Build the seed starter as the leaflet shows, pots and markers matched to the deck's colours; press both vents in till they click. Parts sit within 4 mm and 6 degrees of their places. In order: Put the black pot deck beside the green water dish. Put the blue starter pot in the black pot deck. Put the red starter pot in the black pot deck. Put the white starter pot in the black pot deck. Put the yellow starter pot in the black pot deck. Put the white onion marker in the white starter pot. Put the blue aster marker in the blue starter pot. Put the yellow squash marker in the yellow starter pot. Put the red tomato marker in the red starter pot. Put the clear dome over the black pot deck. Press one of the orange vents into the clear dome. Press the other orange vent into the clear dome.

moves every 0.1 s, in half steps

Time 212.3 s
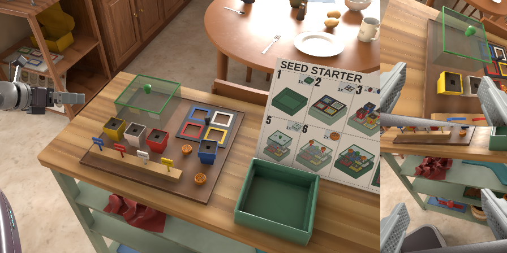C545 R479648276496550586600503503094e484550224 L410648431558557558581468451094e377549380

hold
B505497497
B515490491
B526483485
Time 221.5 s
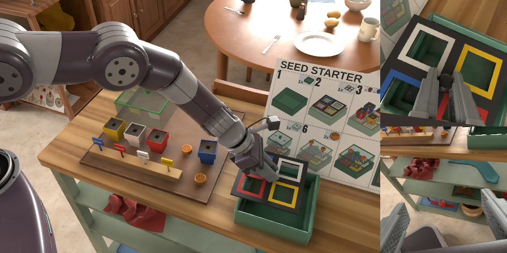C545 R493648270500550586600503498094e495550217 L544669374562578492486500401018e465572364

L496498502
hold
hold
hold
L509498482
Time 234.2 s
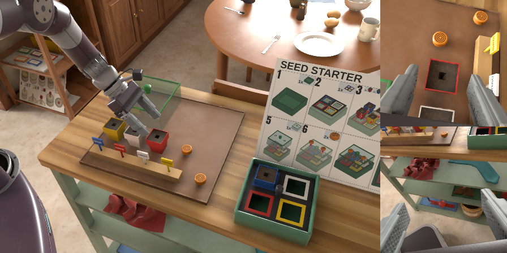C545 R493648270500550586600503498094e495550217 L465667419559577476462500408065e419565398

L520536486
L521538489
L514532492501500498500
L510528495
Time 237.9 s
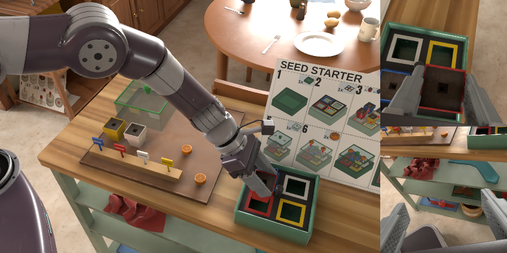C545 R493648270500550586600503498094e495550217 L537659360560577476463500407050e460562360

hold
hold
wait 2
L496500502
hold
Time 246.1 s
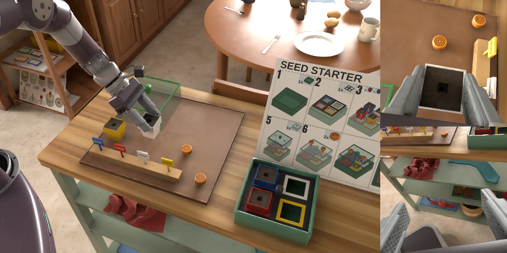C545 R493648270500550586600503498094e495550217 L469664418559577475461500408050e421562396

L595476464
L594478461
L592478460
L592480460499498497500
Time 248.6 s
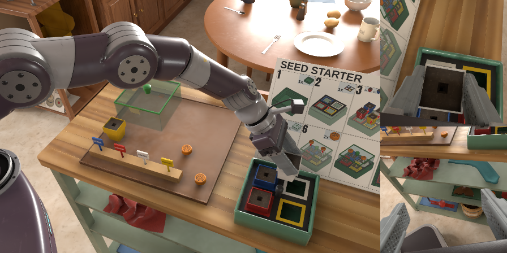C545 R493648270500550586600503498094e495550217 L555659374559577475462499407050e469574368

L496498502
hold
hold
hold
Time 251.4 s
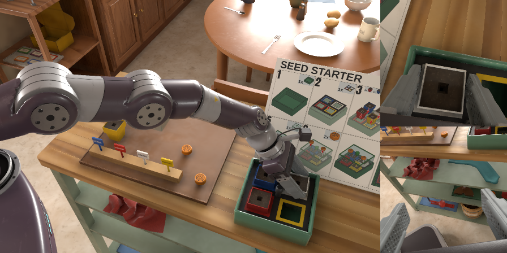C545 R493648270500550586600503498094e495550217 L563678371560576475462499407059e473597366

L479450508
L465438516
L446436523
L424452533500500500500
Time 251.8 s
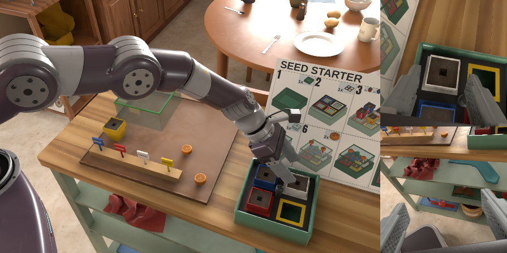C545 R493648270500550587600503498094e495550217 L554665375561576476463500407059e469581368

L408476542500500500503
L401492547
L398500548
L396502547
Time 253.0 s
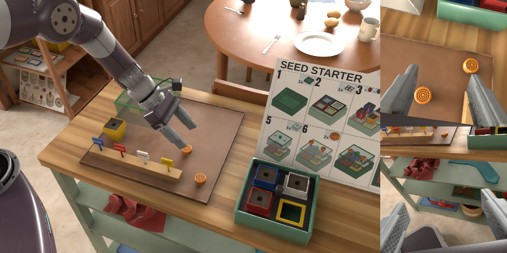C545 R493648270500550586600503498094e495550217 L489665406561576476464500407065e434564388

L396504547
L398504548
L396504547501498503500
L397504545
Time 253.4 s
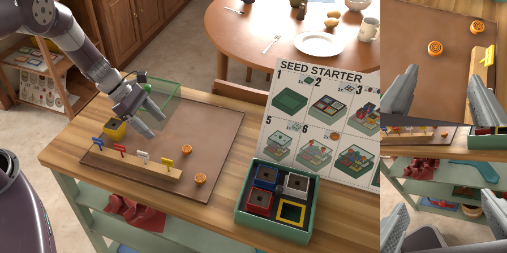C545 R493648270500550586600503498094e495550217 L467666417561576477465500406065e420564394

L399504546
L396504547
L399504546
L402504545
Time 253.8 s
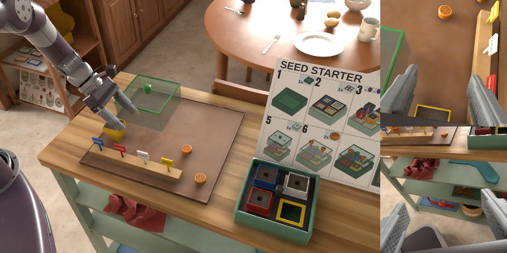C545 R493648270500550586600503498094e495550217 L445667427561576477465500407065e407566400

L407504541
L425502531
L446502523
L472500511
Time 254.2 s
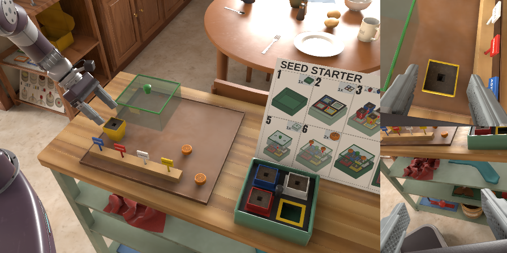C545 R493648270500550586600503498094e495550217 L430667434561576477464500407065e397569404

L492500502
hold
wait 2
L498498499
hold
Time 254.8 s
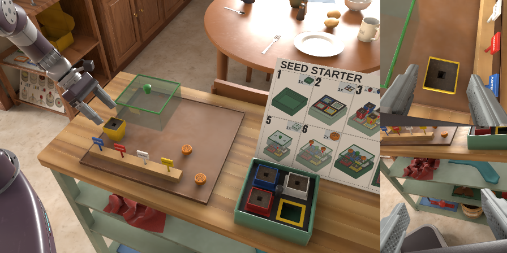C545 R493648270500550586600503498094e495550217 L430667434560576477464500407065e397569404

L499496497
hold
L501498498
hold
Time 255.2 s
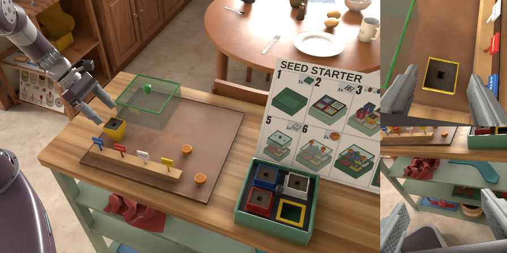C545 R493648270500550586600503498094e495550217 L430667433560576477464500407065e397569404

hold
L510516495500502500500
L522534490500504500500
L522536490500504500500
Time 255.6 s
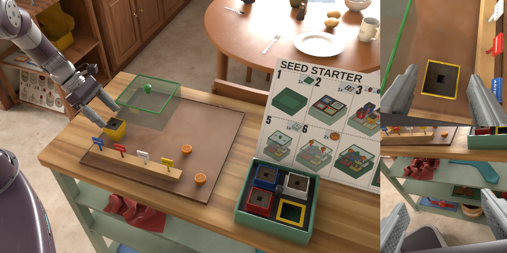C545 R493648270500550586600503498094e495550217 L433671433560576476463500407065e398572405

L517532492500504500500
L510528495
L507524497
L504514498
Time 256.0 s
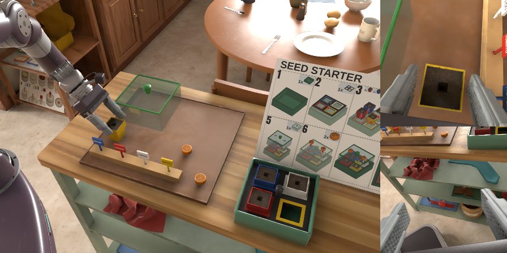C545 R493648270500550586600503498094e495550217 L436678432559576475461500408065e400578406

hold
hold
L498498499500500500473
hold
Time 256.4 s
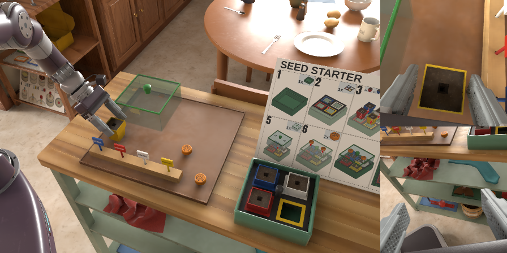C545 R493648270500550586600503498094e495550217 L436679432559576475461500408064e401578406

hold
hold
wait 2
L499476497
L506452494
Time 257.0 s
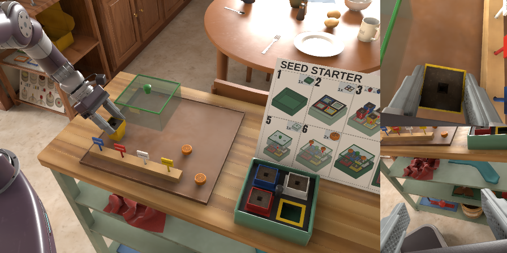C545 R493648270500550586600503498094e495550217 L436677432560576475461500408050e401577406

L527442483500500500500
L549444469
L572460460
L586478452e550474468
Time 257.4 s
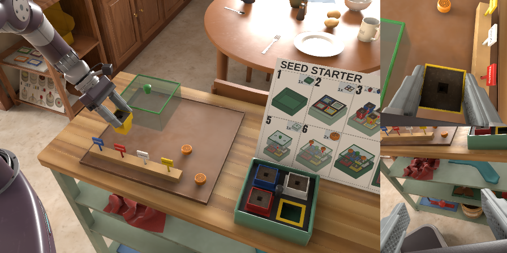C545 R493648270500550586600503498094e495550217 L446666426559577475462500408050e407565401

L591486448e551482466
L591486448e555484468
L591486448e553486467
L589486447499498497500
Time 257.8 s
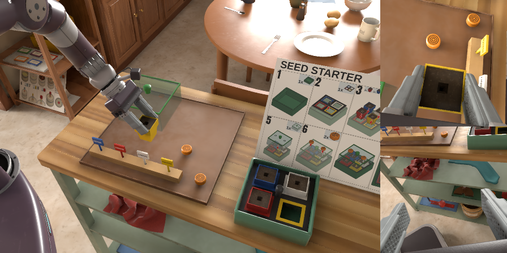C545 R493648270500550586600503498094e495550217 L467664415559577475461500408050e419562393

L589486447
L587486446
L586486445
L587486443
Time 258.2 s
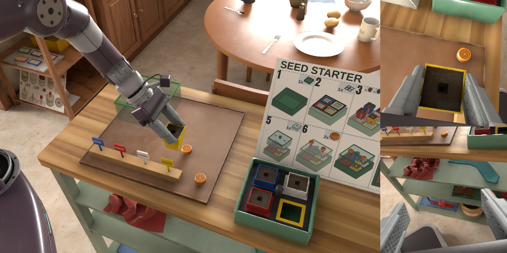C545 R493648270500550586600503498094e495550217 L487661403559577476462500407050e430559385

L585486442
L585486442
L584486439
L584484439
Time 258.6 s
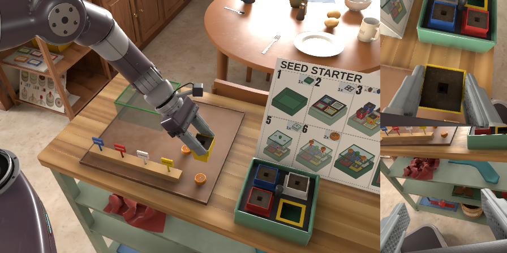C545 R493648270500550586600503498094e495550217 L506659390559577476462500407050e441558377

L583484438
L581486437
L582486435
L580486434
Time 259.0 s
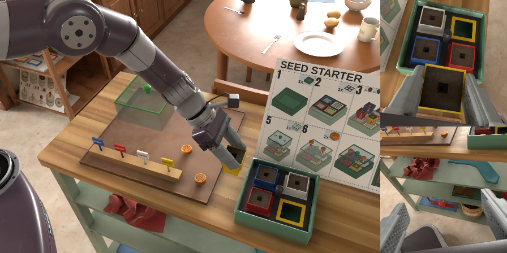C545 R493648270500550586600503498094e495550217 L524656376559577476462500407050e451559368

L579486436
L579486436498498499500
L575492438
L570500444
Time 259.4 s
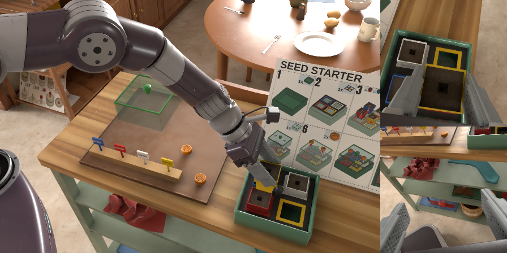C545 R493648270500550586600503498094e495550217 L542654362559577476463499407050e461561360

L546516463
L520528482
L505520496
hold
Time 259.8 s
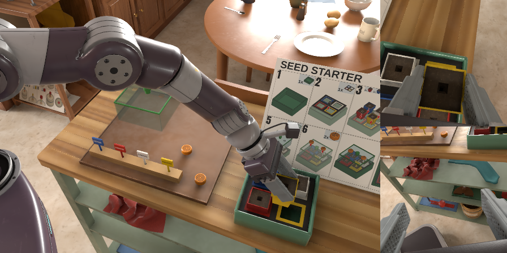C545 R493648270500550586600503498094e495550217 L549659356560576476463499407050e465567357

hold
hold
L514506492
L529516487
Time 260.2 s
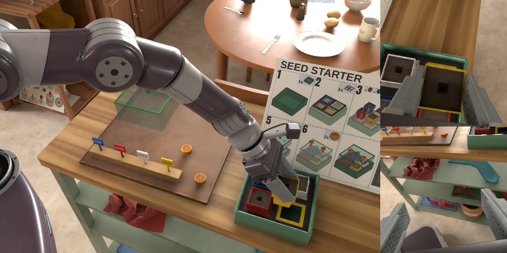C545 R493648270500550586600503498094e495550217 L550659355560576476463499407050e466568357

L529528487503500499500
L521536492
L510536495
L501532498
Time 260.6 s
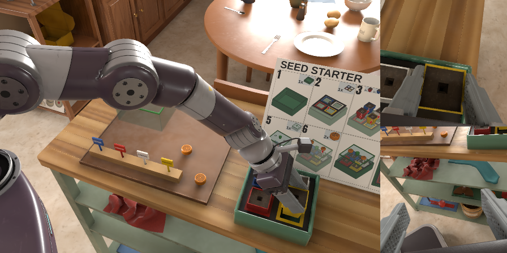C545 R493648270500550586600503498094e495550217 L556667353560577476463500407050e470576356

L496528502
L496526502
L497526501
L497524501
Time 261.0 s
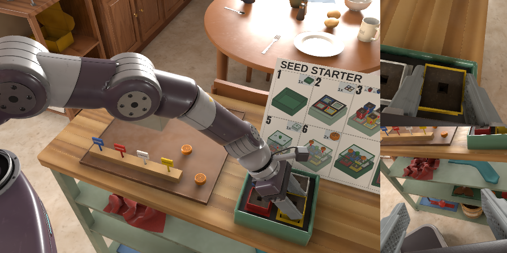C545 R493648270500550586600503498094e495550217 L555673353560577477463500407050e471582356

L496524502
L496520502
L497512501
hold
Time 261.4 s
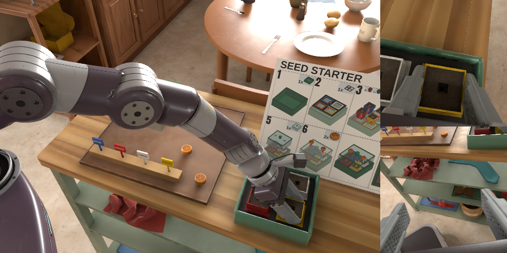C545 R493648270500550586600503498094e495550217 L555678353560577477463500407050e471586356

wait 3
L496498502
hold
L496500502
hold
hold
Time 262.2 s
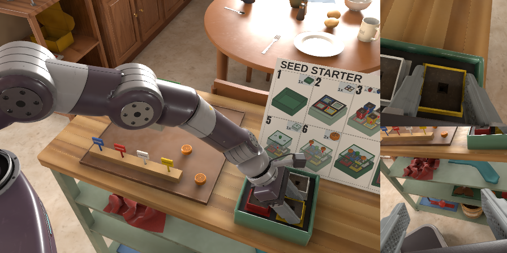C545 R493648270500550586600503498094e495550217 L555678353560576476463500407050e471586356

L497500501500500500510
L497500501500500500509
hold
hold
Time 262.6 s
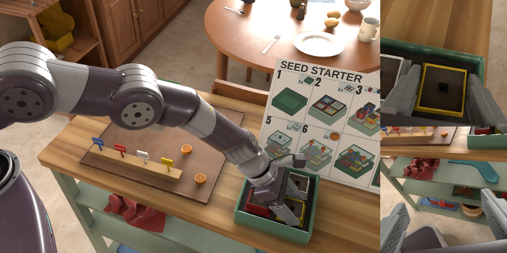C545 R493648270500550586600503498094e495550217 L555679353560576476463500407059e471587356

L497496501
hold
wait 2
L491474504
L480450509
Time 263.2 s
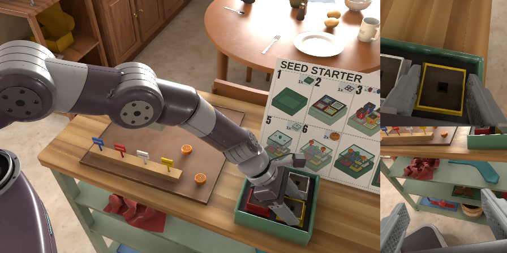C545 R493648270500550586600503498094e495550217 L555676354560576477463500407059e471584356

L463436515
L444436522500502500491
L425454534498502499500
L410474543497500498485
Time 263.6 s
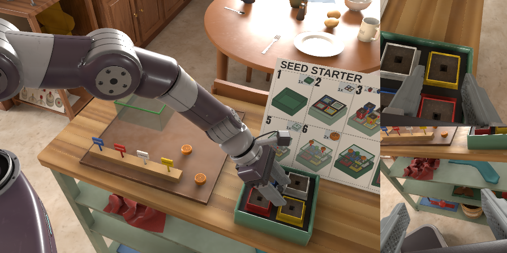C545 R493648269500550587600503498094e495550217 L544664358561576476463501407050e462570359

L401488547
L398498548499502497493
L398502548499502497500
L398502548498500499492
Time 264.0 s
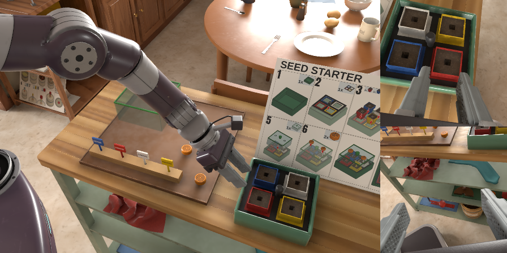C545 R493648270500550586600503498094e495550217 L522663369563574475463501407036e448565364

L399502546498500499500
L398502548498502499500
L398502548498502499500
L398502548499500497500
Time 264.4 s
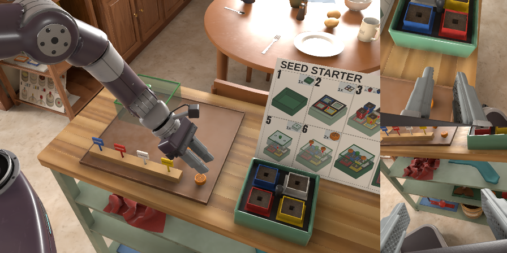C545 R493648270500550586600503498094e495550217 L500663379564573474462501407028e436562371

L398502548499500497500
L398502548
L398502548498500499500
L398502548498500499500
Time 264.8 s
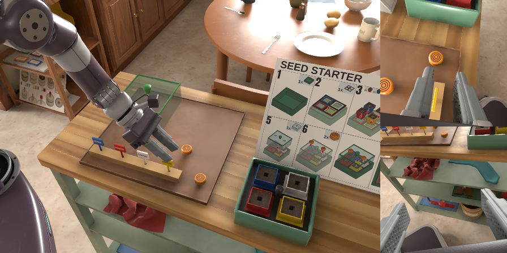C545 R493648270500550586600503498094e495550217 L478663390566571474462501407028e423561378

L402502545498502499500
L406502543498502499500
L425502534
L448502524500500500500
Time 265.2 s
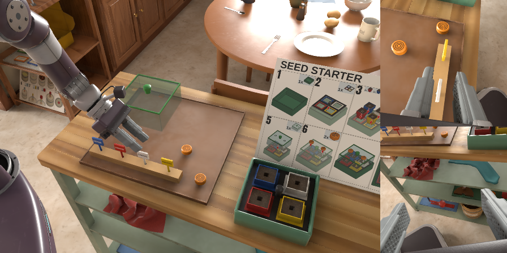C545 R493648270500550586600503498094e495550217 L459664399567569473462501408028e412562385

L472502511
L491500504
hold
hold
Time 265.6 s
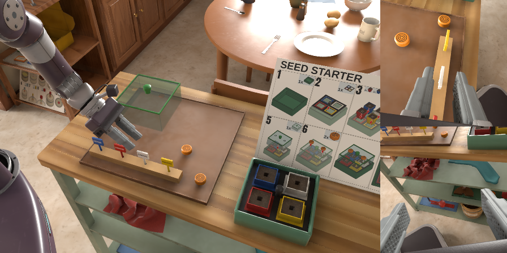C545 R493648270500550586600503498094e495550217 L456664400567569473462501408028e410562386

hold
hold
L508518495
L518536490500502500500
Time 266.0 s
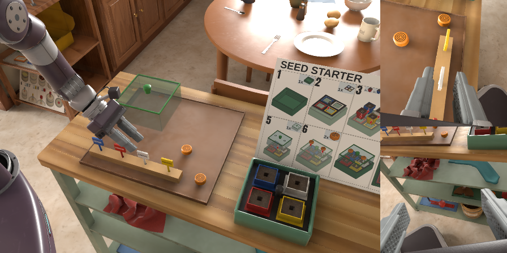C545 R493648270500550586600503498094e495550217 L457667399567569472461500408028e411564387

L518538490
L513532494
L509528496
L505524496
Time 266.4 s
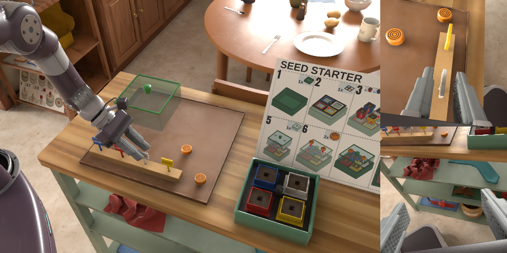C545 R493648270500550586600503498094e495550217 L460674398566569472461500408028e414570389

L502514497
hold
hold
L498498499500500500472
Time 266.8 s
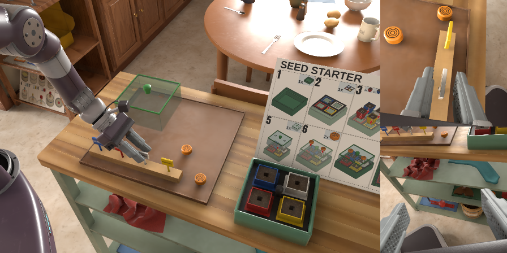C545 R493648270500550586600503498094e495550217 L461675398566569472461500408028e414572389

hold
L498500499
hold
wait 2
L497476501
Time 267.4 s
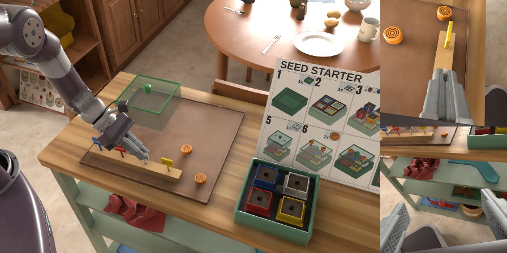C545 R493648270500550586600503498094e495550217 L461675398566569472461500408004e414572389

L500450500
L507430500
L522424499
L553442497
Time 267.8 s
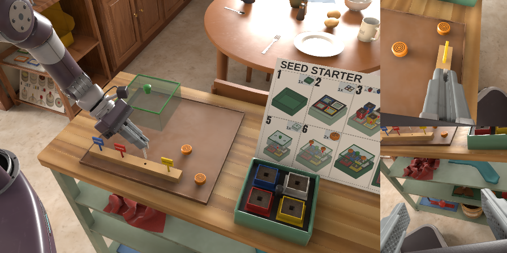C545 R493648270500550586600503498094e495550217 L463662398566570473461501408004e414561384

L586466497
L602482494498500499500
L604492491
L604494484
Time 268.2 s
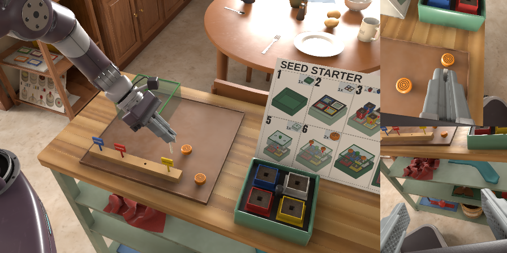C545 R493648270500550586600503498094e495550217 L484658397565570471461499408004e426559382

L603494477
L602494471501498498500
L598494466
L599494465
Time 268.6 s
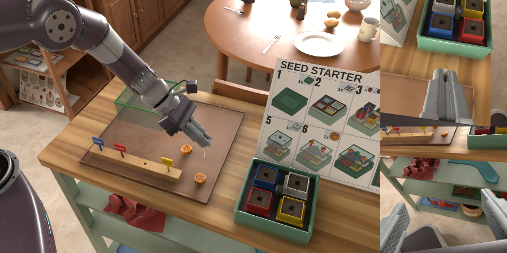C545 R493648270500550586600503498094e495550217 L506657391566570472461500408004e438562378

L600496463
L600496463499498497500
L599494465
L599494465501498498500
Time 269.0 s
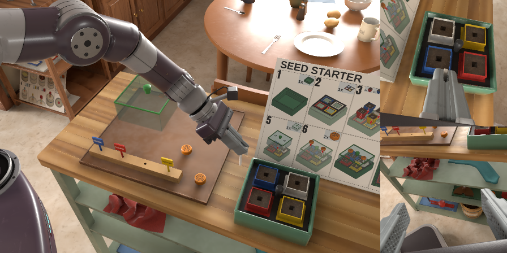C545 R493648270500550586600503498094e495550217 L529657383566570472461499408004e450567373

L599494465
L596494465
L591494467
L570496475
